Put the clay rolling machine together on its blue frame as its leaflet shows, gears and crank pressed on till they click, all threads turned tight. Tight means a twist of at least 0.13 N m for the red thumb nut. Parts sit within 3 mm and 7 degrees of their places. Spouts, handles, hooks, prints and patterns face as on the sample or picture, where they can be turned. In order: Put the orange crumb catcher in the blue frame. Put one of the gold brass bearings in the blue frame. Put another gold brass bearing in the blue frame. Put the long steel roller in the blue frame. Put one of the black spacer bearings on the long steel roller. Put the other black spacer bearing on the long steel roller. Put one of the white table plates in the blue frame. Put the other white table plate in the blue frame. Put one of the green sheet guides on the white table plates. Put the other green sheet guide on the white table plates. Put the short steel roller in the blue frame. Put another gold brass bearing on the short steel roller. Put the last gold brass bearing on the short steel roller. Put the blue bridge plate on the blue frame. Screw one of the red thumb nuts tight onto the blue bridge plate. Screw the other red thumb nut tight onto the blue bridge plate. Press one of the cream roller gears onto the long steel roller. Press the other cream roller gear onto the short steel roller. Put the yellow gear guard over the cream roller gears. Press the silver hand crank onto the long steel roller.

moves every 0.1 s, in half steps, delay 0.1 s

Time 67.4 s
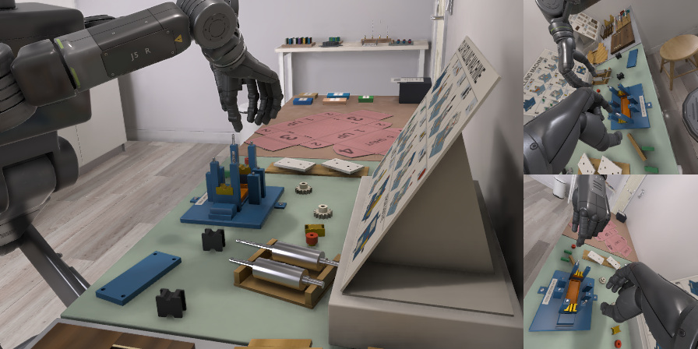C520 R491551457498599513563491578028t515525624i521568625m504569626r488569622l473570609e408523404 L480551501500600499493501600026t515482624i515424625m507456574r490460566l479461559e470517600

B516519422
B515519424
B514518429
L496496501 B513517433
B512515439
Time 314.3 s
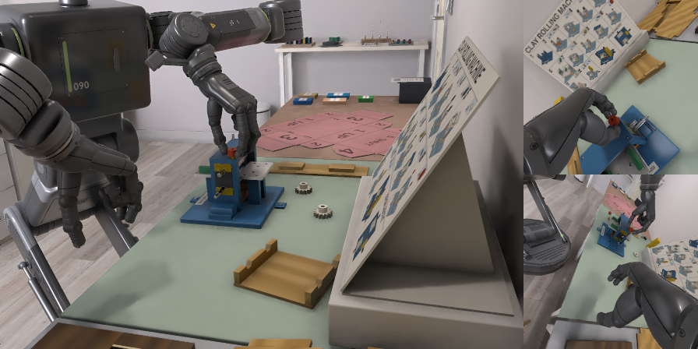C520 R444568399500600500551500586065t515507624i524587625m506586625r490540566l479539559e373519420 L484565467500600500414500551018t515470624i523437626m506437626r490459566l479461559e511514543

Lt500496500i500506500m500506500
Lt500499499i500502499m500501499
Lt501487496i499506498m499506497r500500499l500500499
Lt502475490i498512495m499511494r500500497l500500497
Lt503468486i497516493m499515492
Lt503470487r500500497
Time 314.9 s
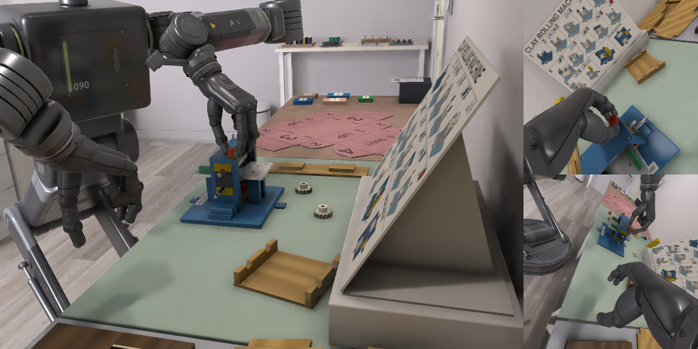C520 R444568399500600500551500586065t515507624i524587625m506586625r490540566l479539559e373519420 L484565467500600500414500552011t515466624i524439625m506441625r490459563l479461557e511514543

Li497517493r500500497l501499498
Ll501499498
Lm500513494r500500497l501499498
Lt504470487r500500497l500500498
L500496503500506500500
L501496502500538500500r499499497l500500498e513492533
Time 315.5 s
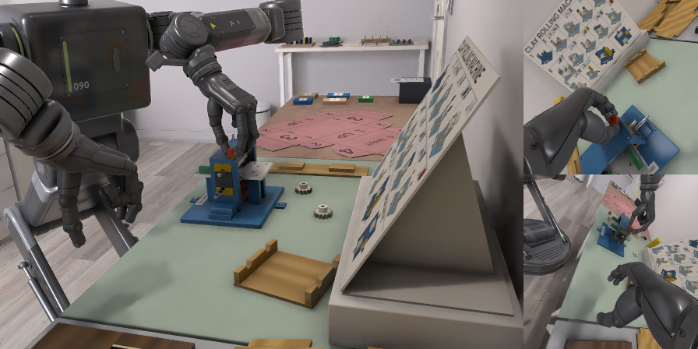C520 R444568399500600500551500586065t515507624i524587625m506586625r490540566l479539559e373519420 L484565467500600500415500553011t516466624i524439625m507441625r491460559l479460553e511514544

L501496502500570500500
L501498502500584500500
L498498501498588501500t499470486r500499499l500499499
L497498500498588501500m499510495e517506558
L497496500497584500500t493471487i498519493m499508496r500499499
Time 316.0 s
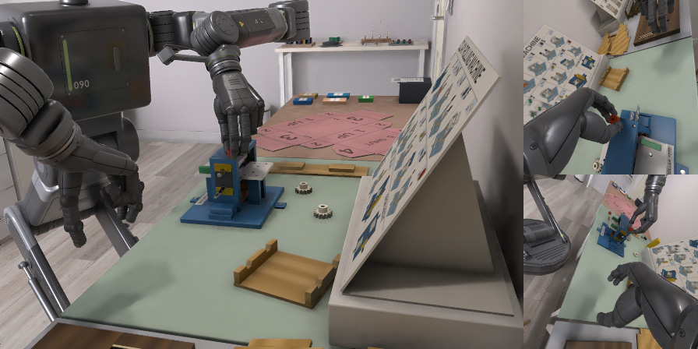C520 R444569399500600500551500586065t515507624i524587625m506586625r490540566l479539559e373518421 L485566467500600501473499596008t524465624i523438625m506446623r490458557l478459551e517515560

L496496501497552500500
Lt490472487i497520492m500505497r500499499
L494494499500504500500t488473488i496521492
hold
Lt487473487m501504498
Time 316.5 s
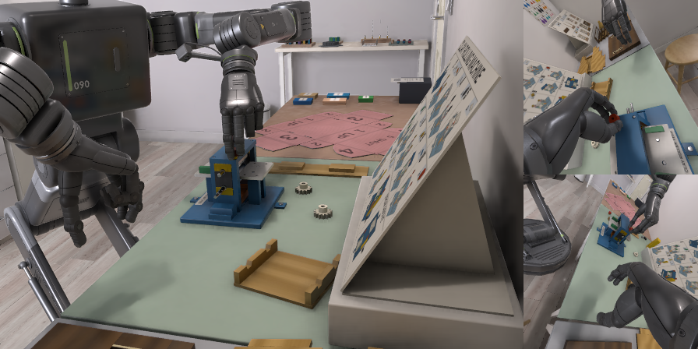C520 R444568399500600500551500586065t515507624i524587625m506586625r490540566l479539559e373518421 L485566467500600500496500600007t525464623i523437626m505447623r490457556l478459551e517516563

Lt494480491i498516494m500503498
Lt496493498i500506498m500501499
Lt500501500i500499500m500499500
Lt499501500m500498500
L494496499t499502500i500498500m500497500
Lt498502500i500498500m500497500
Lt496506500i500495500m500490501r500501501l500501501
Lt492509501i500495500m501484502r500501502l500501504
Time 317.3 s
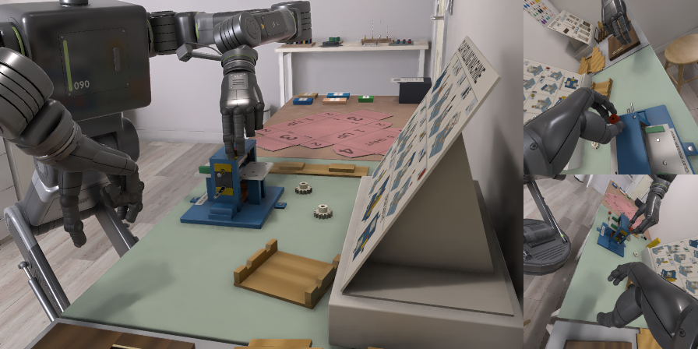C520 R444568399500600500551500586065t515507624i524587625m506586625r490540566l479539559e373518421 L485565467500600500496500600012t526468623i523434626m505446623r490457556l478459551e517516563

Lt492507501i500498500m501482502r500502506l500501503
Lm501491501r500501504l501501506
Lt496501500m501499500
Li501500499r500500502l501501504
Lm500502500l500500502
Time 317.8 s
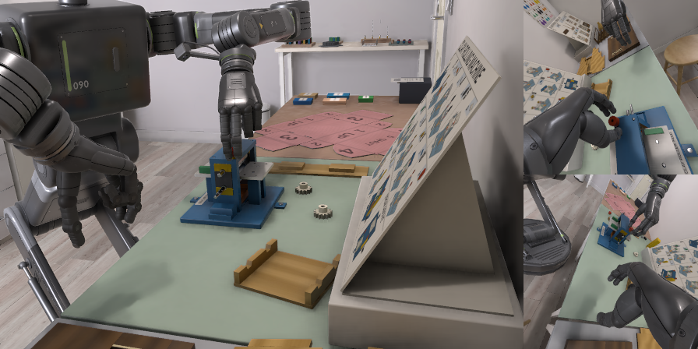C520 R444568399500600500551500586065t515507624i524587625m506586625r490540566l479539559e373518421 L484565466500600500497500600030t516475624i523431626m506430625r490459561l479460558e517516563

Lr500500502
Lr500500502l500500501
L500498503500498500500r500500502
L500498503500488500500r500500502
L500498503500474500500r500500502
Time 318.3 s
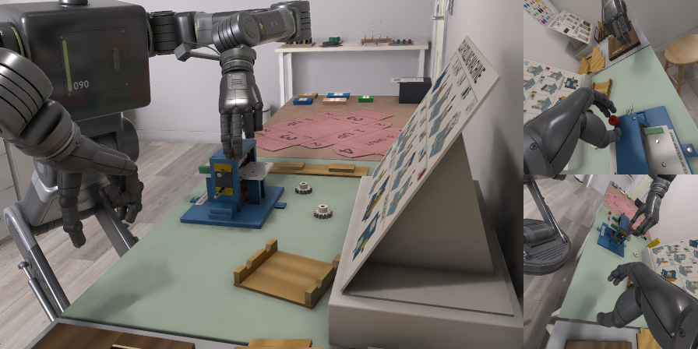C520 R444568399500600500551500586065t515507624i524587625m506586625r490540566l479539559e373518421 L485565466500600500493500600029t516475624i524431625m506431625r490459564l478461560e517515563

L497498502500458500500
L497498502500442500500
L500498503502430499500
L498498501500424500500e482484445
L498498501499428498500
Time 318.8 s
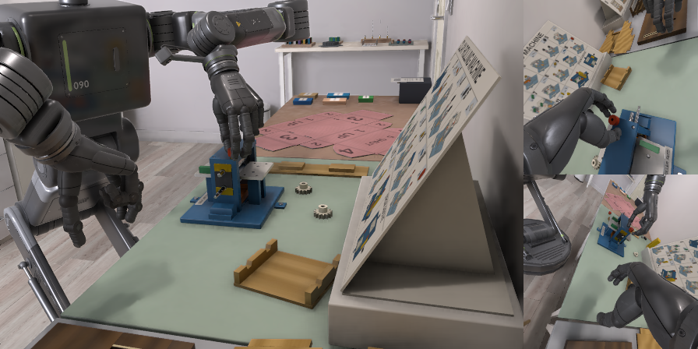C520 R444568399500600500551500586065t515507624i524587625m506586625r490540566l479539559e373518421 L484566467499600500441499581029t516475624i524431625m506431625r490459566l479461560e515514553

L500496503500436497500
L500498503500452500500
L498498501500468500500
L500498503500484500500
L500498503500496500500
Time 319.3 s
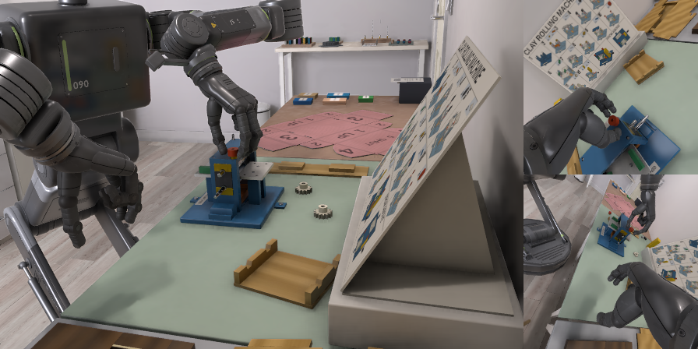C520 R444569399500600500551500586065t515507624i524587625m506586625r490540566l479539559e373518421 L484565467500600500415500552029t516475624i524431625m506431625r490459566l479461560e511513543

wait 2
Lt499498500i500502500m500502500
Lt499496500i500504500m500504500
L500496503
Lt500496500i500504500m500504500
Lt500496500i500504500m500504500
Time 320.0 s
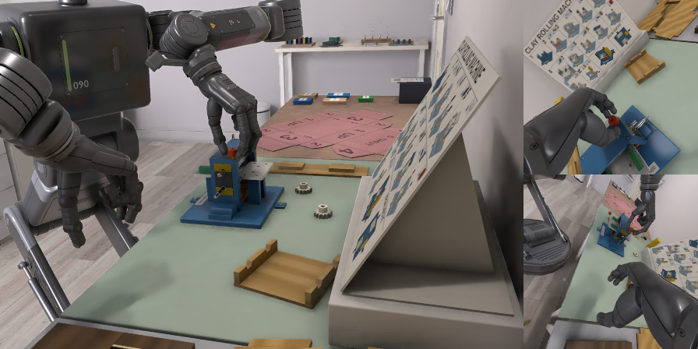C520 R444568399500600500551500586065t515507624i524587625m506586625r490540566l479539559e373518421 L484565467500600500415500552022t515472624i524434625m506435625r490459566l479461560e510513543

Li500504500m500504500
Lt500497500i500504500m500504500
Lt500501500i500504500m500504500
Lt501500500i499500500m500499500
Lt501487496i498505498m500504498r500500499l500500499
Lt503473490i498511496m500510495r500500497l501500497
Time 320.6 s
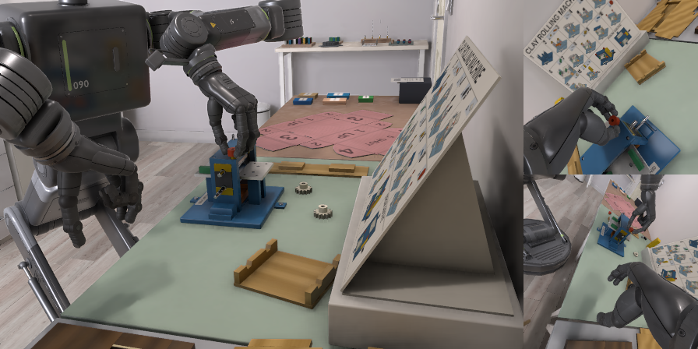C520 R444568399500600500551500586065t515507624i524587625m506586625r490540566l479539559e373518421 L484565467500600500415500552015t515469624i523438625m506439625r490459566l479461560e511513543

Lt503470488i498514495m499513494
L500498503t503472488r500500497
Lt503472488i497515494m499513494r500500497l501500498
Ll500500498
Lt504472487i497516494r500500497l500500498
Lt504471487r500500497l500500498
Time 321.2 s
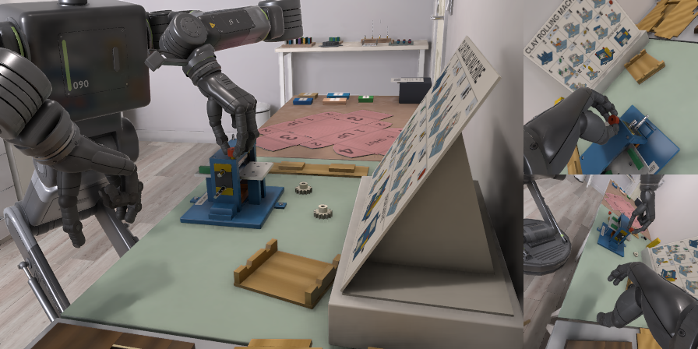C520 R444568399500600500551500586065t515507624i524587625m506586625r490540566l479539559e373518421 L484565467500600500415500552010t515466624i524439625m505442624r491460560l479461555e510513543

L501498502500506500500t504470486m500513494l500499498
L501498502500536500500t504469485i497517493r499499497l500499498
L502498503500570500500l500499498e525502557
L501498502500586500500
L501498502500590500500
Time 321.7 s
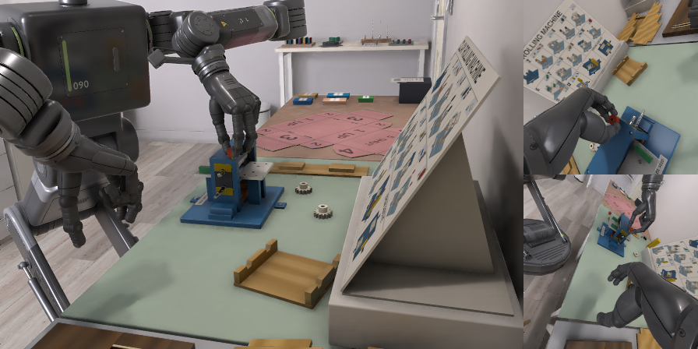C520 R444569399500600500551500586065t515507624i524587625m506586625r490540566l479539559e373519421 L484565467500600501444500583009t520465624i524438625m504444624r490459557l478459552e515514553

L500498500498590501500t497469486i497519493m501510495r500498499l500499499e517506560
L500496500498582501500t494470486m501509495
L499496498498552501500t491471486i497520492m501507496
L496496498t490472486i497522491
Lt488472486m501505497
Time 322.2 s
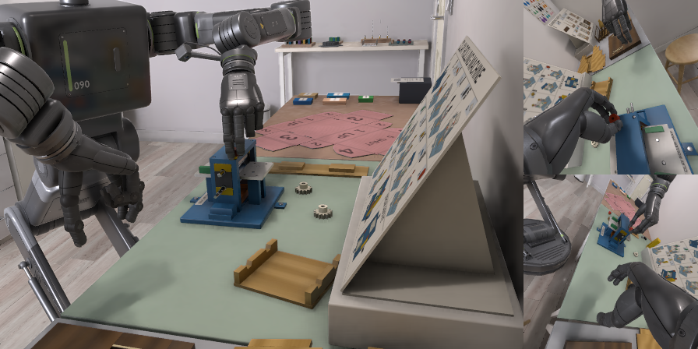C520 R444568399500600500551500586065t515507624i524587625m506586625r490540566l479539559e373518421 L485566467500600500496500600006t525464623i523437626m505447623r490457556l478458551e517515563

hold
Lt494478491i499517494m500503498
Lt496492497i500506498m500501499
Lt499500500i500499500m500499500
Lt499501500m500498500
Lt498502500i499498500m500497500
Lt498502500i500498500m500496500
Lt496505500i500494500m500490501r500501501l500501501
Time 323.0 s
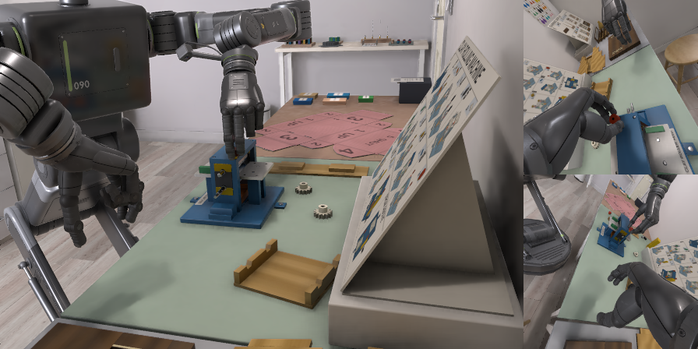C520 R444568399500600500551500586065t515507624i524587625m506586625r490540566l479539559e373518421 L485565467500600500496500600011t526467623i522435626m505447622r490457556l478458551e517515563

Lt492509501m501483503r500501502
Lt492508501i501498500m501481503r500502506l501502505
Lt493504501m501490502r500501504l501501504
Lm501499500l501502504
Lt498500500m500503500r500502503l500500504
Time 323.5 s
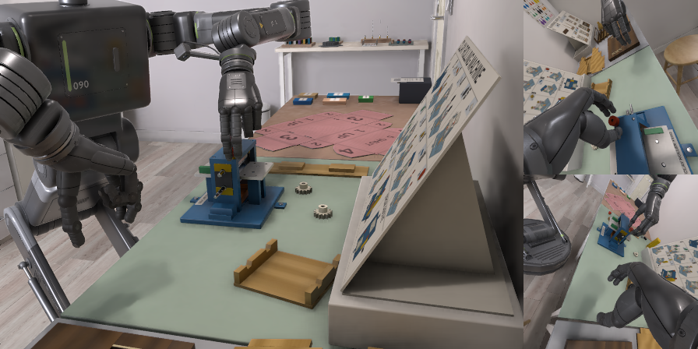C520 R444568399500600500552500586065t515507624i524587625m506586625r490540566l479539559e373518421 L484565466500600500497500600031t517475624i523431626m506428625r490459561l479460555e517515563

Lr500502503
Lr500501503
Ll501500501
Lr500499501
L500498503500488500500r500499501
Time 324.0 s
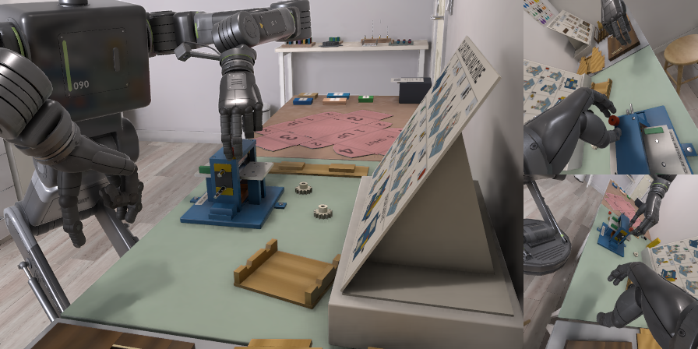C520 R444568399500600500551500586065t515507624i524587625m506586625r490540566l479539559e373518421 L484565466500600500496500600029t516475624i523431626m506431625r490461564l479461559e517515563

L500498503500474500500r500499501
L497498502499458498500
L497498502499442498500r500500501
L500498503500430500500
L498496501500426500500e482486445
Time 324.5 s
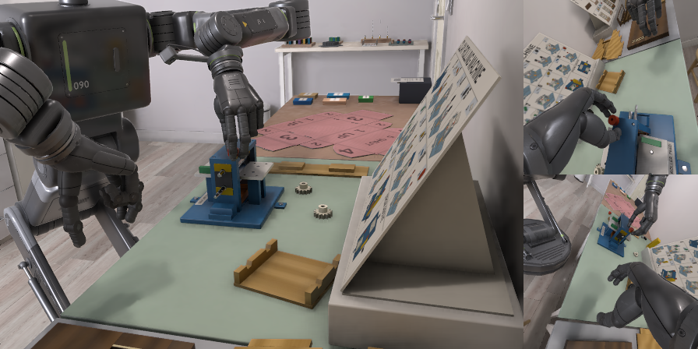C520 R444568399500600500551500586065t515507624i524587625m506586625r490540566l479539559e373518421 L484565467500600500453500588029t516475624i523431626m506431625r490460566l479461559e516514556

L498496501500428500500
L498498501500436500500
L498500504502452499500
L498498504502468499500
L500498503500482500500
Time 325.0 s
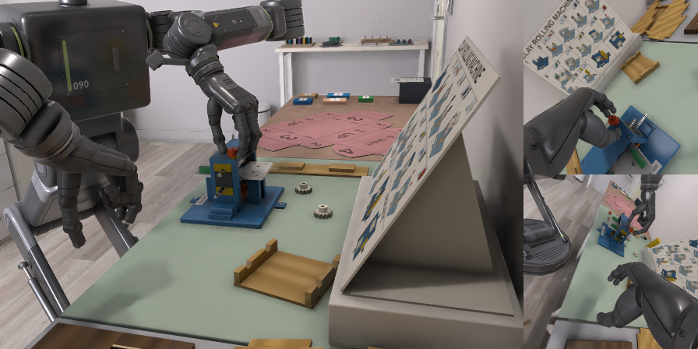C520 R444569399500600500551500586065t515507624i524587625m506586625r490540566l479539559e373518421 L484565467500600500416500554029t516475624i523431626m506431625r490460566l479461559e511513544

hold
L500498503
hold
Lt499498500i500504500m500502500
Lt499496500i500506500m500505500
Lt500496500i500506500
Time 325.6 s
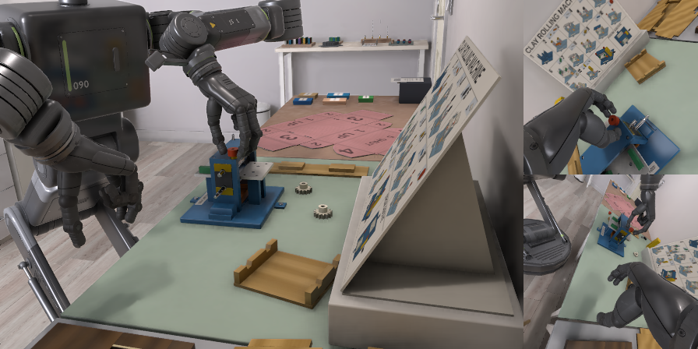C520 R444568399500600500551500586065t515507624i524587625m506586625r490540566l479539559e373518421 L484565467500600500414500552025t515474624i523434626m506433625r490460566l479461559e510513543

Lt500496500i500506499m500505500
Lt500496500i500506499m500505500
Lt500496500i500501500m500505500
Lt500496500m500505500
Lt500499500i500502500m500501500
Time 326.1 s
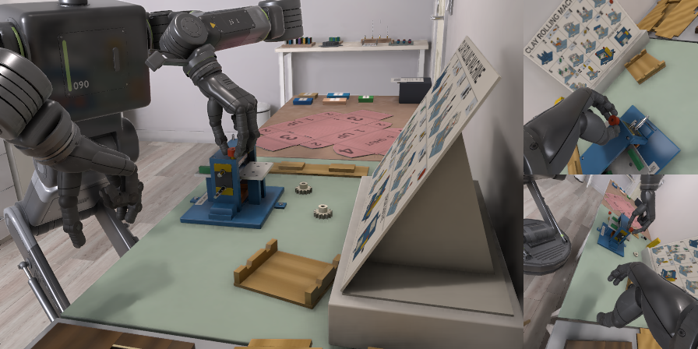C520 R444568399500600500551500586065t515507624i524587625m506586625r490540566l479539559e373518421 L484565467500600500414500552015t515469625i524438626m506440626r490460566l479461559e510513543

Lt501488496i499508497m500505497r500500499l500500499
L500498503t502479492i498513495m500510495r500500497l500500497
Lt502479492i498513495m500510495
Lt502478492i498513496m499510495r500500497
Lr500500497l501499498
Lt502478491i497514495m499510495l501499498
Lt503477491r500500497l501499498
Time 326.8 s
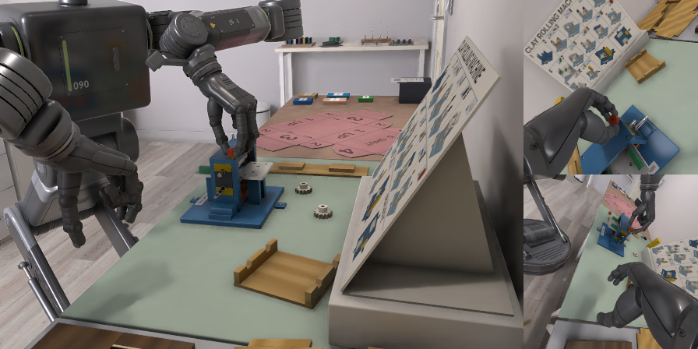C520 R444568399500600500551500586065t515507624i524587625m506586625r490540566l479539559e373518421 L484565467500600500414500552011t515467624i524439626m505442624r490460561l479460556e511513543

L500496503500506500500t503476491m500510496r500500497l500500498
L501496502500538500500t503476490i497515494l500500498e515496532
L501498502500570500500t503475490m500511495r500499498l500500498
L501498502498584501500t502472487i497517493m500511494l500499498
L500498503498588501500t500470487i498518493r499499499e522508567
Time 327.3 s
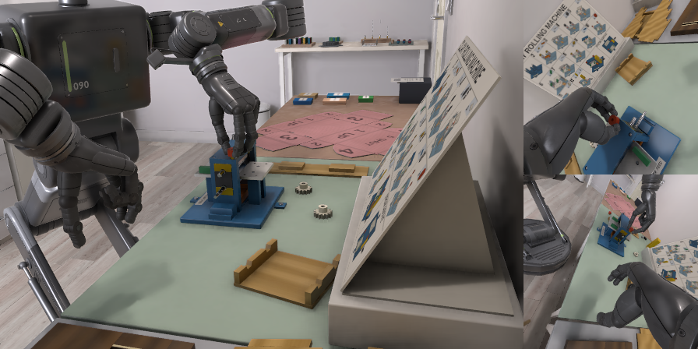C520 R444568399500600500551500586065t515507624i524587625m506586625r490540566l479539559e373518421 L484565467500600501437500578011t519467624i523439626m505443624r491460558l479460552e515514554

L498498501500588500500t497470487r499499499
L500496500500584500500t495472487i497520492m501508496l500499499
L499494498497554500500
Lt491473488i496521492m501505498r500499499
L494494499
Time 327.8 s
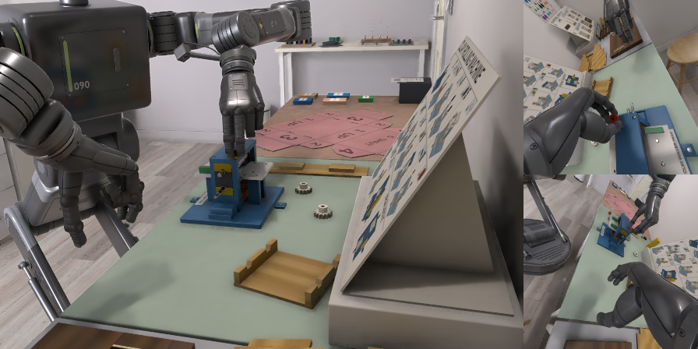C520 R444568399500600500551500586065t515507624i524587625m506586625r490540566l479539559e373519420 L485566467500600500496500600007t525464623i523437626m505448623r490459557l478458551e517515563

Lt488473487i497522491m500503498r500498499
Lt495480492i497516494m500502498r500499500
Lt496493498i498505498m500501499
Lt500501500i499499500m500499500r500501500
Lt499501500i499499500m500498500r500501500
Lt499502500i500498500m500497500
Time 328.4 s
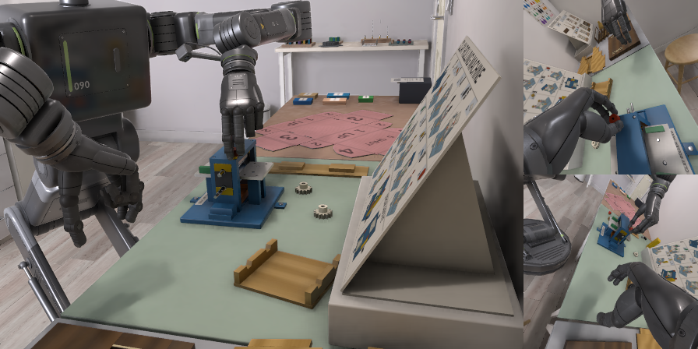C520 R444568399500600500551500586065t515507624i524587625m506586625r490540566l479539559e373518420 L485565467500600500496500600009t526466624i524436626m505448623r490458556l478458551e517515563

Lt498502500i500498500m500496500
Lt497506500i500495500m501490501r500501502l500501501
Lt493509501i500494500m501483502r500502503
Lt492507500i499497499m502482502r500501506l501502505
Lt493504500m501491501l500501504
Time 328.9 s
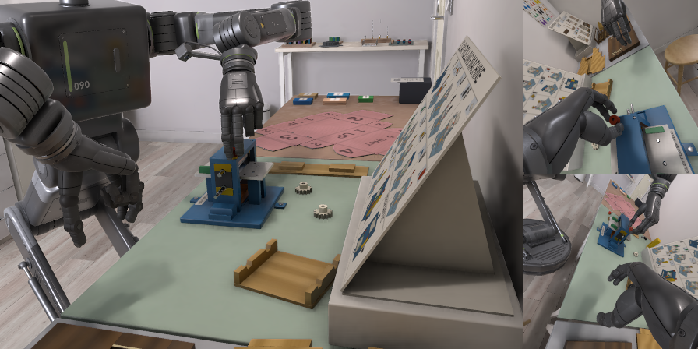C520 R444568399500600500551500586065t515507624i524587625m506586625r490540566l479539559e373518420 L484565466500600500497500600026t521473624i524430626m506435624r490460558l478459552e517515563

Lt496501500i500501500m500499501r500500503l500500504
Li500501500r500500502l500501504
Lr500500502
Lt499500500m500501500r500500502l501501503
Lr500500502
